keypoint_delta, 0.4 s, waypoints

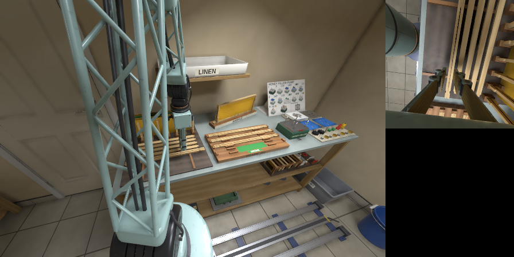R -58 530 541, 0 100 0, -26 0 97, 25. Base. Head -106 37. Camera 629, 0 60 80, 100 0 0

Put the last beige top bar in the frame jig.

R473524499499500500500500500 B500500500
